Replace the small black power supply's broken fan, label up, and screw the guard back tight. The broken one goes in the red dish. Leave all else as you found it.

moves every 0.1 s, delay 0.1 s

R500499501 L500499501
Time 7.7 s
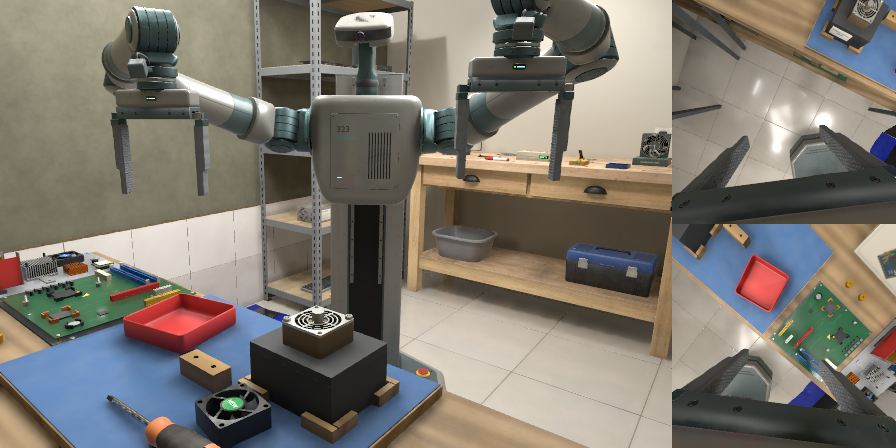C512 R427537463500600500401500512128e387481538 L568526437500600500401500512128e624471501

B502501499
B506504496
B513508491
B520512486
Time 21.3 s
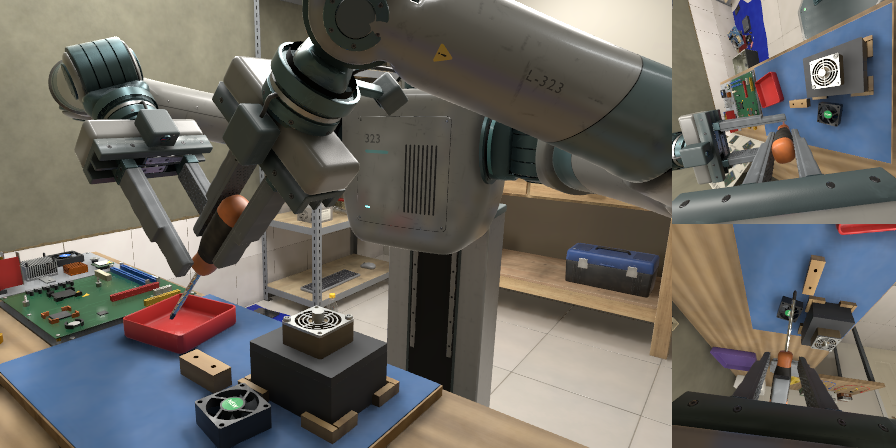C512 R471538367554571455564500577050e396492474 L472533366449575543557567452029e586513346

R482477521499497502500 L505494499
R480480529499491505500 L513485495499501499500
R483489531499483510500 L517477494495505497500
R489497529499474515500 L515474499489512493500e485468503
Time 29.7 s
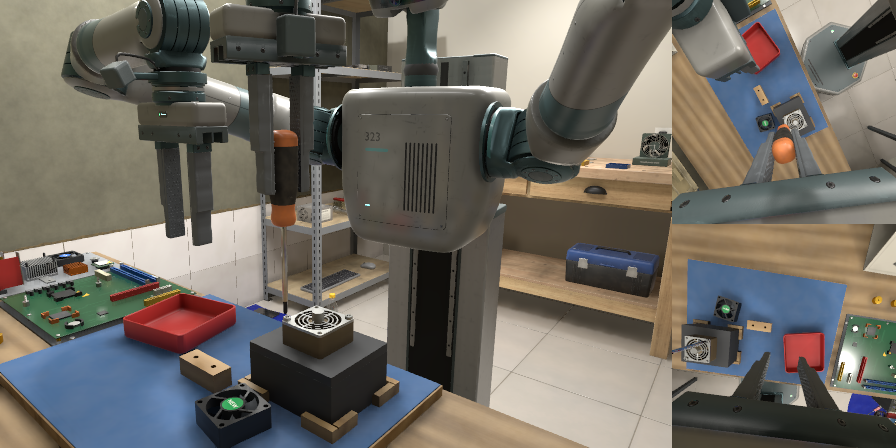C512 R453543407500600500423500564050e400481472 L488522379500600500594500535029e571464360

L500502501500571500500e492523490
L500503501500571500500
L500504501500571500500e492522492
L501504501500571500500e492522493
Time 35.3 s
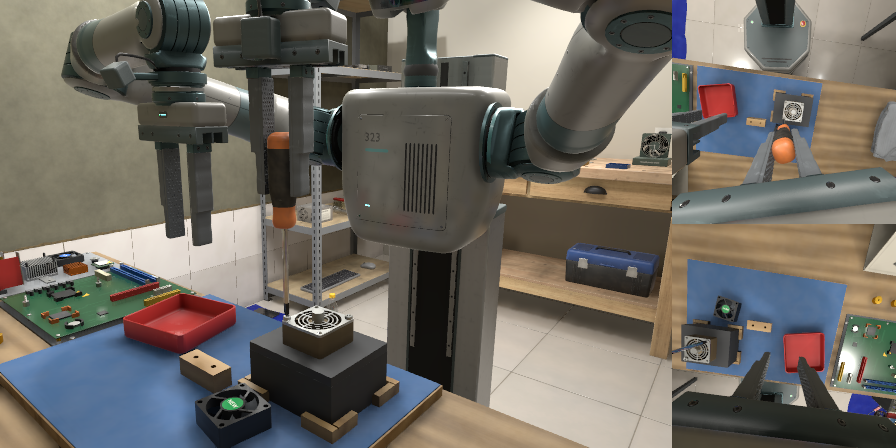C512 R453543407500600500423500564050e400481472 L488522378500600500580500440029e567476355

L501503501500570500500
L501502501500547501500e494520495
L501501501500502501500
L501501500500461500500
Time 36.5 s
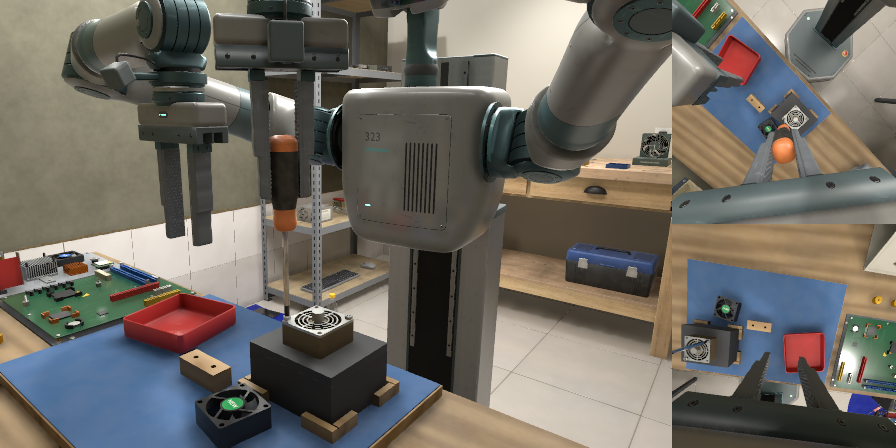C512 R454543407500600500423500564050e400481472 L489523379500600500589500545029e569469358

L500501501500427501500
L500501501500427501500e505479510
L500501501500428501500
L500501501500428500500e503479512
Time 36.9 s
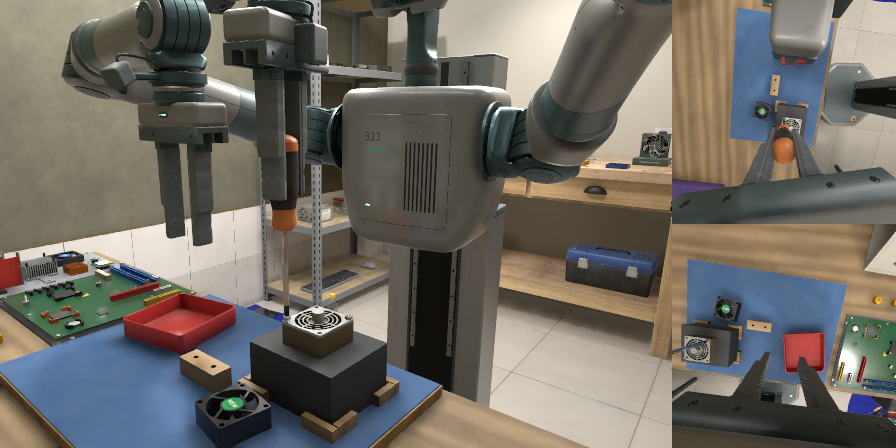C512 R454543407500600500423500564050e400481472 L489523379500600500520500598029e571462361

L500501501500427500500
L500501501500427500500e502477514
L500501501499427501500
L500501501499428501500e501477516
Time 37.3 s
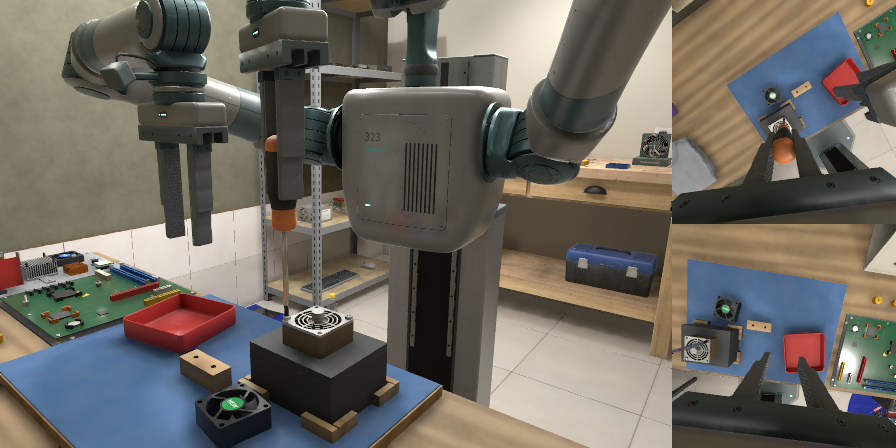C512 R453543407500600500423500564050e400481472 L488523379501600500436500577029e572453366

L500501501500428501500e500477517
L500501500500427501500
L500501500500427501500e498476521
L500501500500435500500
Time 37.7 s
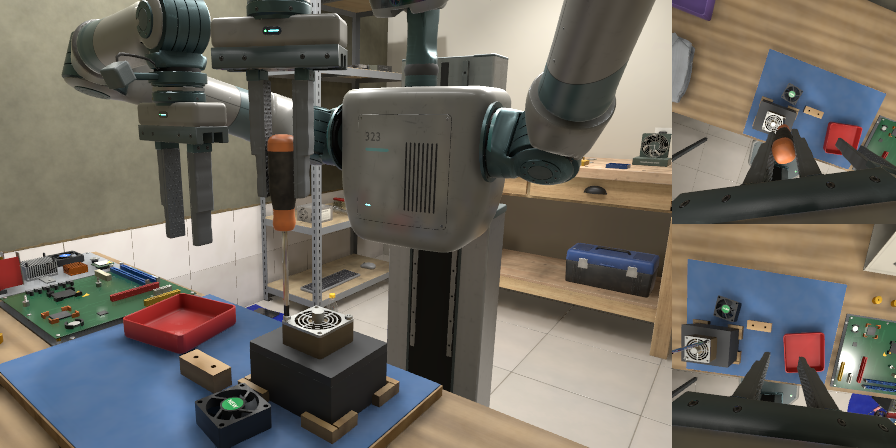C512 R454543407500600500423500564050e400481472 L488523379500600500400500498029e573444373

L500501500500457500500
hold
hold
hold
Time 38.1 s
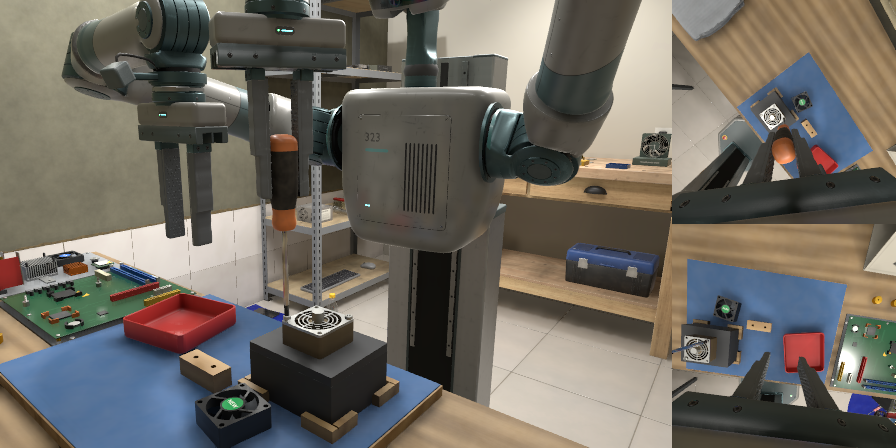C512 R453543407500600500423500564050e400481472 L488523379501600500408501462029e572441377

hold
L501497501
L501494501500504501500
L501493501500524501500e501507493
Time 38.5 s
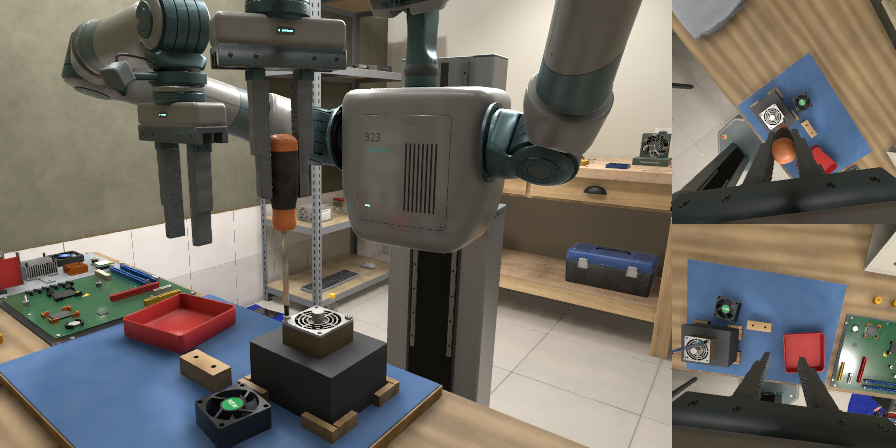C512 R453543407500600500423500564050e400481472 L488522379500600500407501463029e572441377

L501495501500548501500e501516485
L502498500500564500500e499523480
L502499500500570500500
L501499500500571500500e497527479
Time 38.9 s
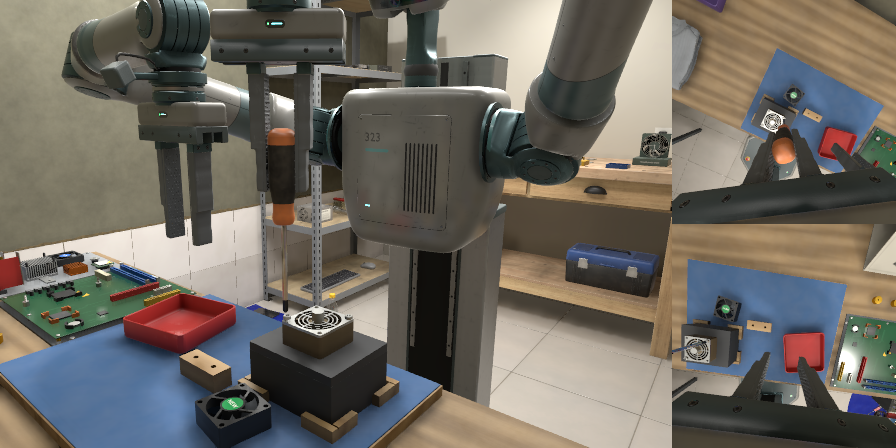C512 R453543407500600500423500564050e400481472 L488521379500600500405500530029e573447371

L501499501500572500500
L501499501499572500500e495525483
L501499501499571500500
L501499500500571500500e495523486
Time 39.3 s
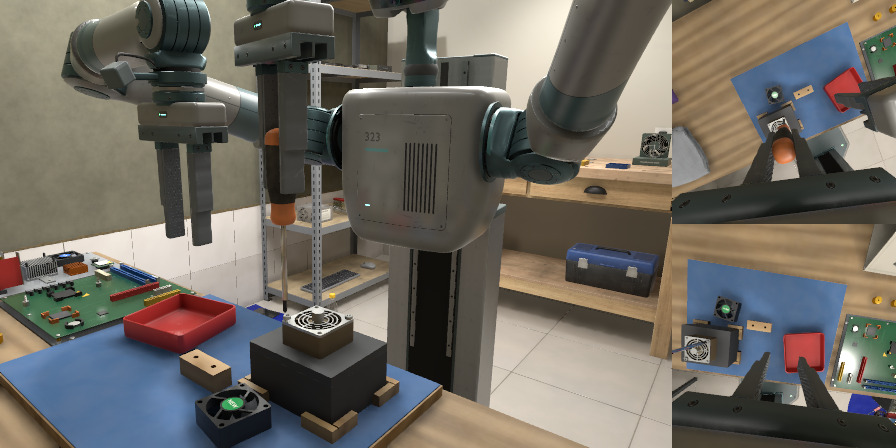C512 R453543407500600500423500564050e400481472 L488521379500600500464500593029e572456364

L501499500500571500500
L501499500500572500500e494522489
L501500501500572500500
L501499501500572500500
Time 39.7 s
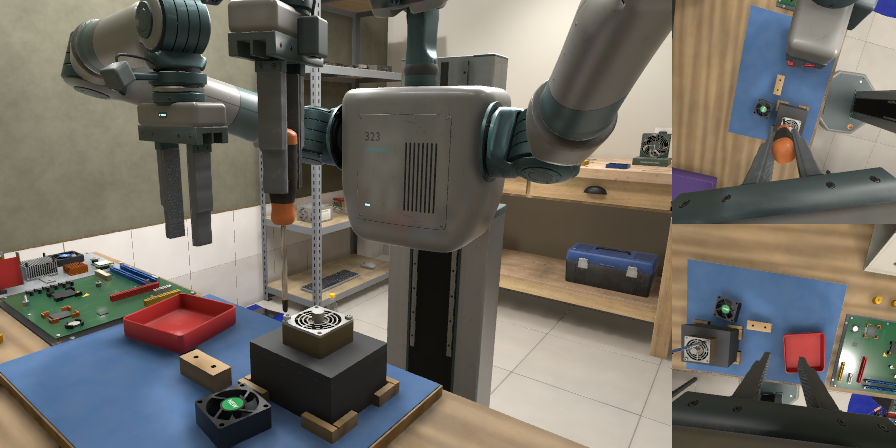C512 R453543407500600500423500564050e400481472 L488521379500600500551500586029e571464360

L501499501499571500500e492522491
L501499501499571500500
L500500501500571500500e492519493
L500501501500572500500
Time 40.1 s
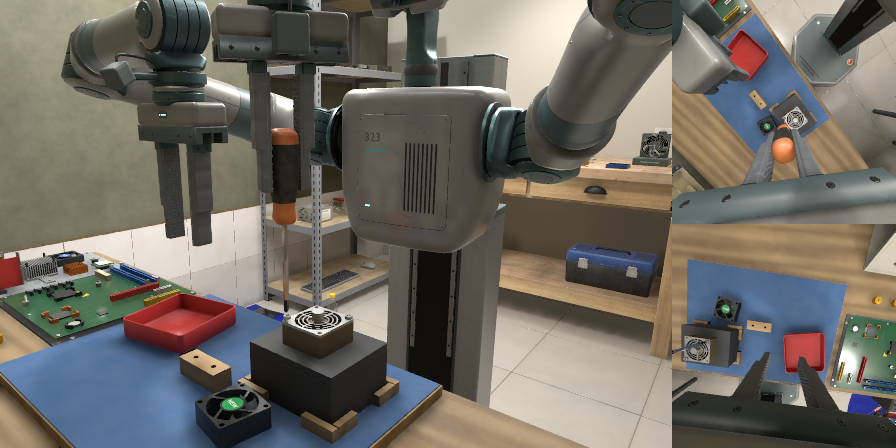C512 R453543407500600500423500564050e400481472 L488521379500600500599500515029e568472357

L500502501500572500500e491520494
L501503501500572500500
L500503501500571500500e492520495
L501503501500570500500
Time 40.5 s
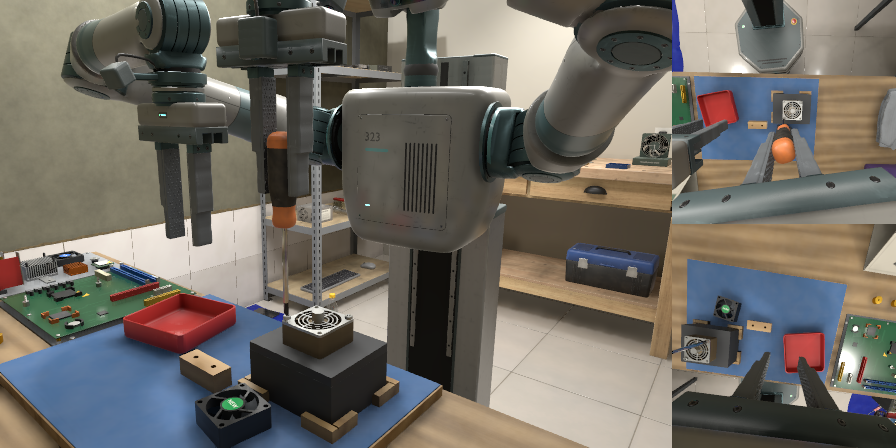C512 R453543407500600500423500564050e400481472 L488522379500600500573500432029e566479354

L500502501500564500500e494514497
L501502501500526500500e500503499
L501501500500480500500
L501501500500447501500e507486503
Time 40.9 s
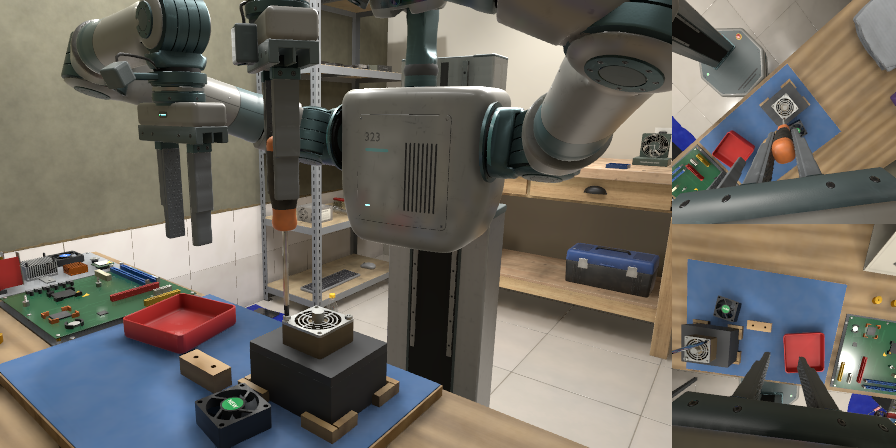C512 R453543407500600500423500564050e400481472 L488523379500600500541500409029e565481354

L501501500500434500500
L501501501500430500500e507482505
L501501501500428500500
L501501501500427500500e506482506
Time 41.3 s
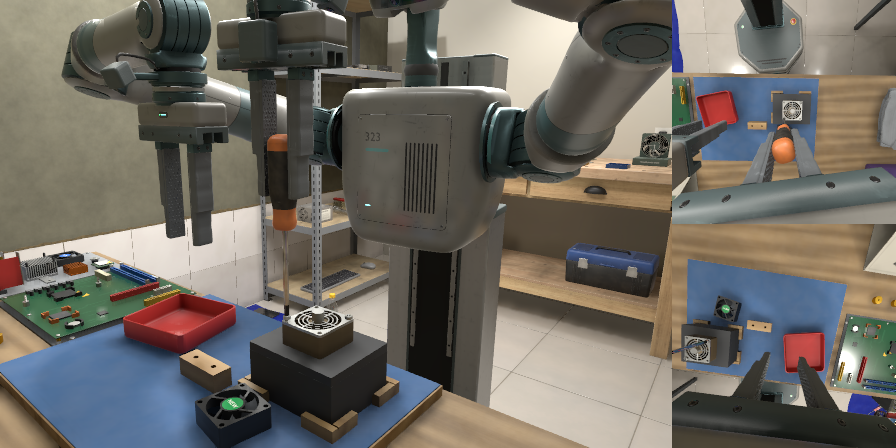C512 R453543407500600500423500564050e400481472 L488523378500600500595500469029e568474356

L501501501500427500500
L501501501500427500500e506482507
L501501501500427500500
L500501501500427500500e505480509
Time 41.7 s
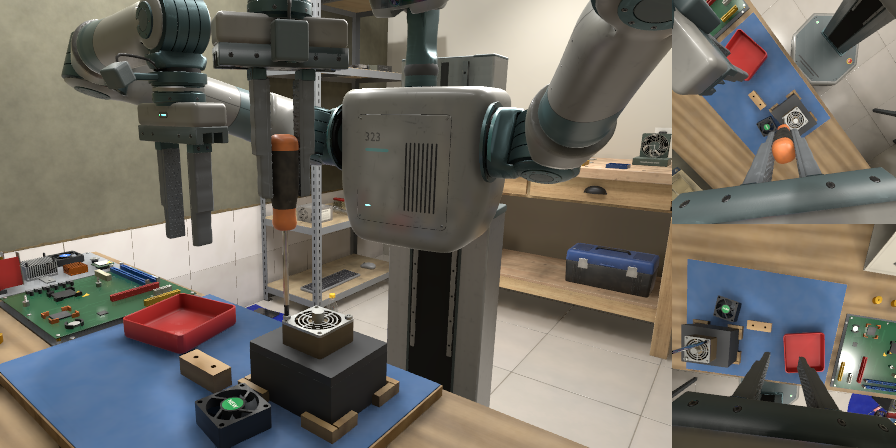C512 R454543407500600500423500564050e400481472 L489523379500600500584500555029e570467359

L500501501500427500500
L500501501500427500500e504478511
L501501501500427501500
L501501501500427501500e504478513
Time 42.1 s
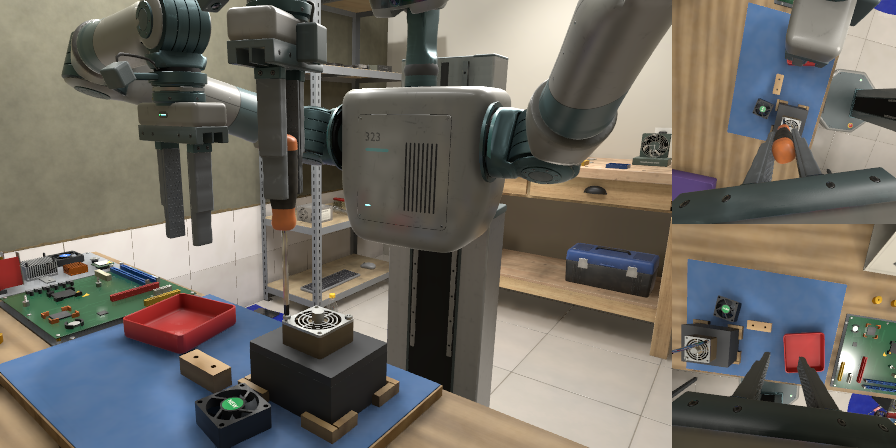C512 R453543407500600500423500564050e400481472 L489523379500600500509500600029e572459362

L500501501500428501500
L500501501500428500500e500477516
L500501501500427500500
L500501501500427500500e499476518
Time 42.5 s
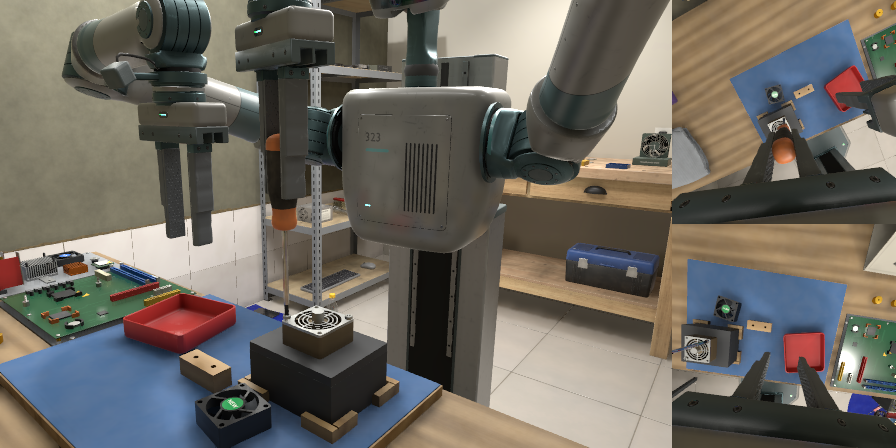C512 R453543407500600500423500564050e400481472 L489523379500600500428500569029e573451368

L500501501500427500500
L500501501500428500500e497475522
L500501501499428500500
L500501500499445501500
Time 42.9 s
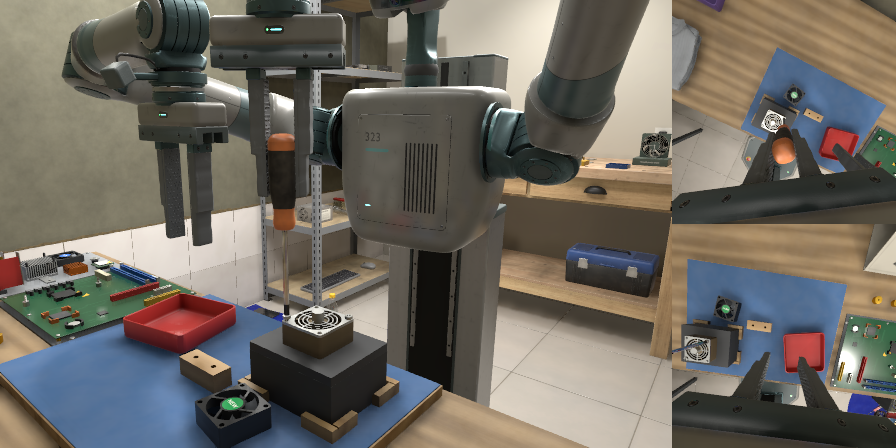C512 R454543407500600500423500564050e400481472 L488523379500600500401501487029e572441376

L501501500500469501500
L501501500500489501500
hold
hold
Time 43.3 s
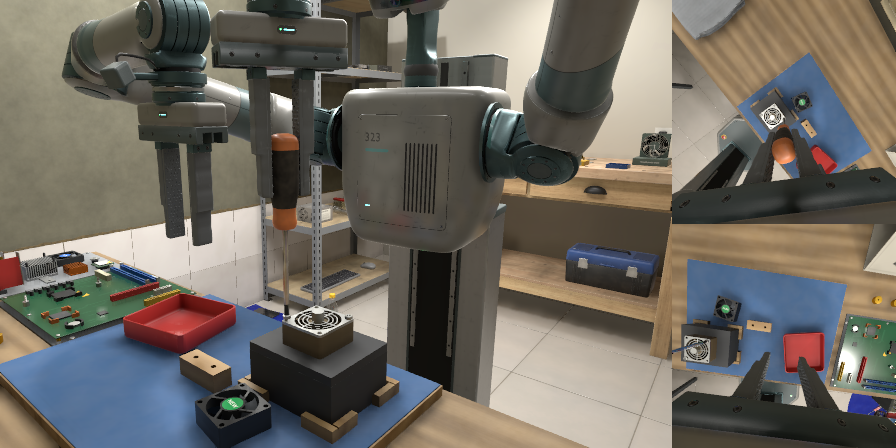C512 R453543407500600500423500564050e400481472 L488523379500600500408500461029e572439378

L500497500
L500494500500504500500
L500493500500525500500e500507493
L501495501500548500500e501516484
L502498501500564500500e501523478
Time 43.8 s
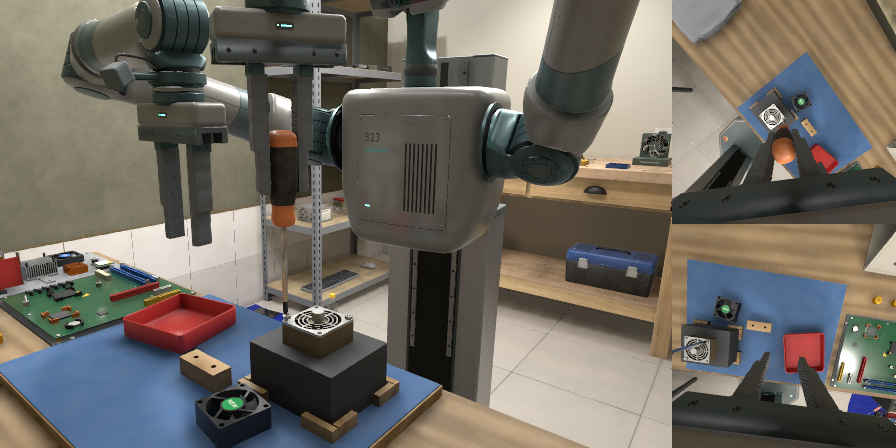C512 R453543407500600500423500564050e400481472 L488521379500600500402500478029e573441376

L502499501500570500500
L501499500500571500500e499527478
L501499500500572500500
L501499501500572500500e497526482
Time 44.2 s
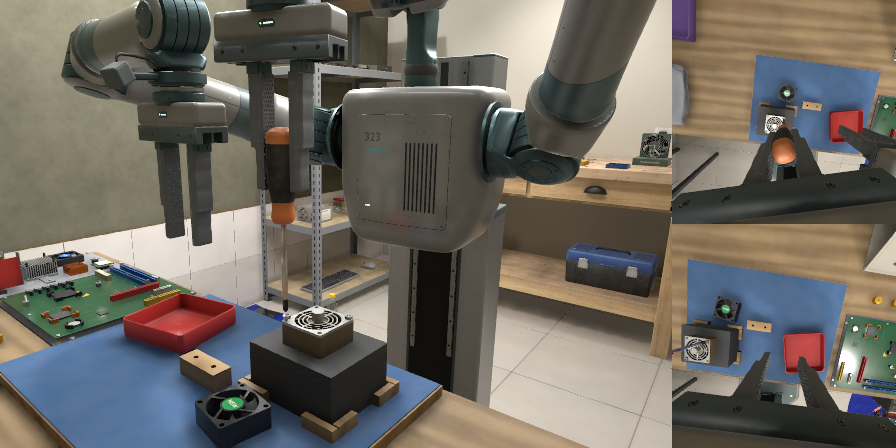C512 R453543407500600500423500564050e400481472 L488521379500600500420500560029e573450368

L501499501500572500500
L501499501500571500500e495524485
L501499500500571500500
L501500500500571500500e494523488
